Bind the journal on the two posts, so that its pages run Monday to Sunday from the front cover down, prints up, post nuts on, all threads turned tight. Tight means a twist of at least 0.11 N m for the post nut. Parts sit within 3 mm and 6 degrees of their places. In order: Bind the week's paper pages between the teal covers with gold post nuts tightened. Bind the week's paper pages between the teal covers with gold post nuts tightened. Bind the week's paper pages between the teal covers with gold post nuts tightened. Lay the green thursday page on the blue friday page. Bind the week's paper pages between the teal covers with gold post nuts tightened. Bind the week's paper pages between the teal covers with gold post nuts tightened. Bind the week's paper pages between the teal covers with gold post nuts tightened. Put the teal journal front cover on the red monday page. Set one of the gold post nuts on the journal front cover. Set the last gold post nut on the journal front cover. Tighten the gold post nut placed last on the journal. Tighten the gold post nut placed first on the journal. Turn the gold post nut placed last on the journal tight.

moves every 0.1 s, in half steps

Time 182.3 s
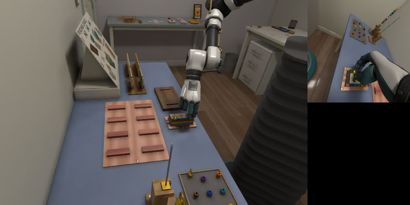C535 R546620408499600500490500401016t515531624i524562625m506562625r490540565l479539559e577528493

R501498496500450498500
R502496498502450500500
R502496498502450500500
R502498498500448498500
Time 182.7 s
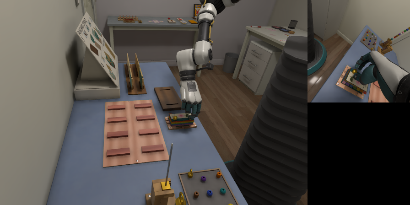C535 R546620408499600501526501404016t515531624i524562625m506562625r490540565l479539559e568523488

R502498498500438498500
R502498498500424500500
R503498496500414500500
R503498496500412498500
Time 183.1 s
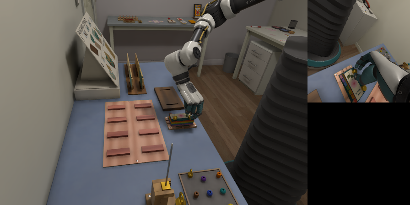C535 R546620408499600500574500432016t515531624i524562625m506562625r490540565l479539559e570536481

R502498498502410498500
R500498498502404500500
R500500498502400500500
R500498498504428501500
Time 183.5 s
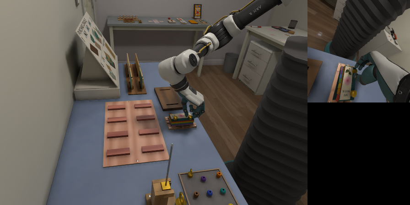C535 R546620408500600499600500494016t515531624i524562625m506562625r490540565l479539559e574554463

R502498498504468501500
hold
hold
hold
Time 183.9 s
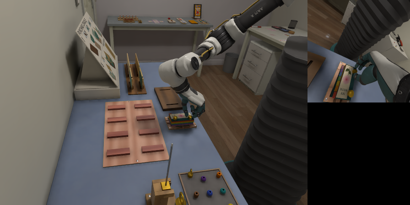C535 R546620408500600500600500501016t515531624i524562625m506562625r490540565l479539559e576558458

hold
R500498500t500504500i500495500m500495500
R500500500
Rt500504500i500495500
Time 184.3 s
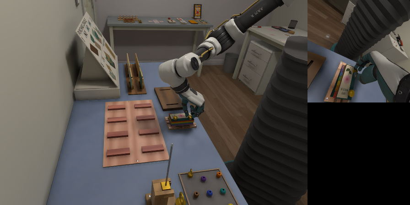C535 R546620408500600500600500501008t515535624i524558626m506558625r490540565l479539559e576558458

Ri500498499m500498499
R502502500t501506498i499496498m500497498r500501499l500500499
R502506500t501506498m500496499r500501498l501501498
R502510500500506500500t501506498i500497499m500497499r500500497l501500497
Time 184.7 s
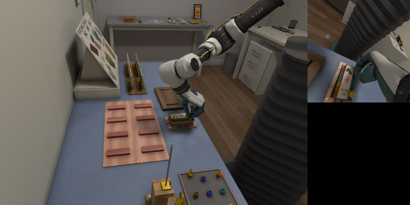C535 R546621408500600500600500501000t516540623i523554624m506556624r490540564l479539558e576558458

R500512500500518500500t500502499i500499500m500498500r500500497l501500497
R498512502500542500500t500501500l500500498
R500510502500566500500r500501499
R500510502502576500500
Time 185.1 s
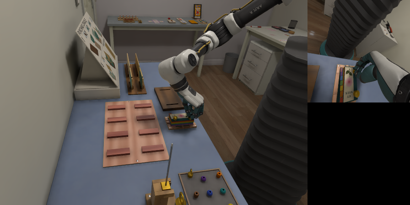C535 R546621408500600500594500467000t516541622i523555624m506555623r490541561l479539556e574553465

R500510502502578500500
R502510502500578500500
R502510502500578500500
R502510502500576500500
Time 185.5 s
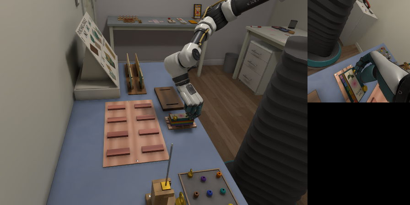C535 R546621408499600500563501422000t516541622i523554624m506554623r490541561l479539556e571539480

R502510502500574500500t500502500
R502510502500566500500t500503499i500498499m500499500r500500499l500501499
R502510502500558500500t500504499m500498500
R502510502500552500500t500505498i499497499r500501498l500501499
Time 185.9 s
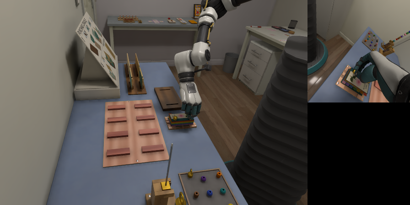C535 R546621408499600500522500402000t516541622i523554624m506554623r490541561l478540555e570528487

R502510502500550498500t500506498m500497500l500500499
R502510502500554498500t500507497i499496499m500497499r500501498l500500498
R504510503500556500500t501509497m500496499r500501498
R504510503500558500500
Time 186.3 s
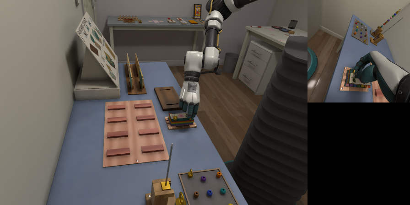C535 R546621408499600500484500401000t516540622i523553624m506554623r490542558l478540553e577530492

R504510503500562500500t501511496i499495498m500496499r499501498l501501499
R504510503500556500500
R504510501500532498500t501510497i499496499l500501499
R502510500502512498500t501509497r500500499
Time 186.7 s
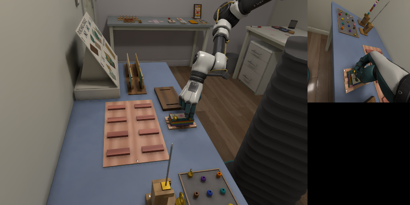C535 R546621408499600500456499410000t515540623i523553624m506554623r489543557l478542552e589539494

Ri499497499m500497499l500500499
Rt501507498
R500498498500500500500i500498499m500498500
hold
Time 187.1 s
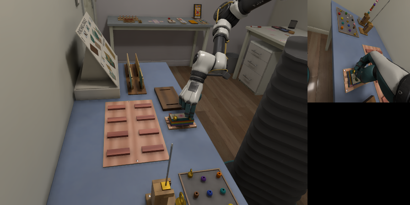C535 R546621408499600500456500410000t515541623i523554625m506552623r490543556l478542551e589539494

Rt501506498
R501500496
hold
R500498498
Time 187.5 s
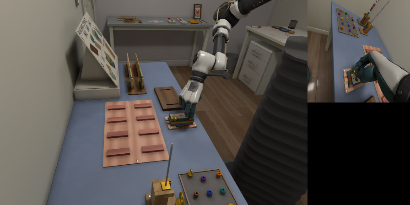C535 R546621408499600500456500410000t515541623i523553624m506552623r490543556l478542551e589539494

R500498498
hold
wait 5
R502504500500496500500
R502508500500490500500t500502499i499500499m500503500r500499502l500499501
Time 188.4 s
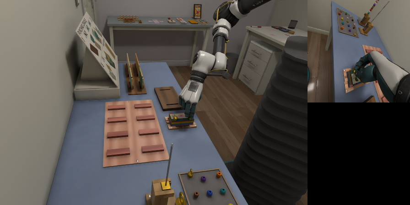C535 R546621408499600500456500410000t515541623i523554625m506552623r490543556l478542551e589538494

R502500502500488498500t500495501i500506501m500508502r500498506l501499503
R502490500500484498500t500490502i501509501m501511503l501498507
R500490498500470500500t500489502i501508501m501510502r500499507l501499504
R503492496500456500500m500505501
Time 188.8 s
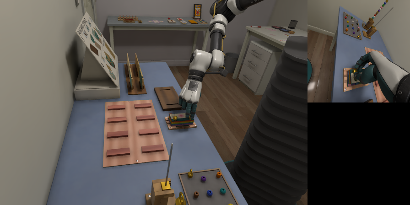C535 R546620409499600500470500405014t515533624i524562625m507562625r490541563l479539557e582532495

R503496496502450500500r500499503l500500502
R501496496502450500500r500500501
R501498496502450500500
R500498498500450498500l500500501
